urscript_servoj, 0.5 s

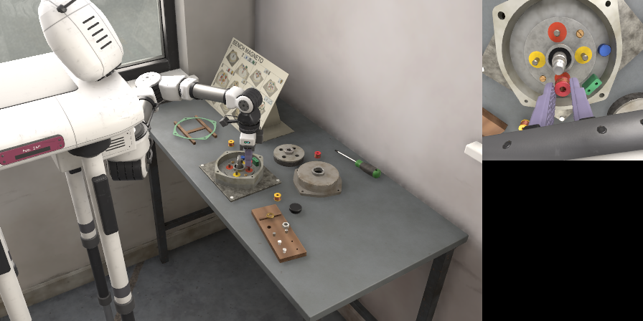R joints -61 97 81 122 79 95 156, 643 -4 68, 0 0 -100, 62 79 0, 21. Torso joints 579. Base. Camera -118 -1211 1065, 42 70 -57, 85 -52 0
servoj([-1.0635, 1.6853, 1.4058, 2.1246, 1.3849, 1.6528, 2.7292])
rq_move(206)
set_torso([0.579])
set_base([0.000, 0.000, 0.0000])

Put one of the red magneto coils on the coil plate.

servoj([-1.0647, 1.6644, 1.4437, 2.1361, 1.4229, 1.6303, 2.7253])
rq_move(255)
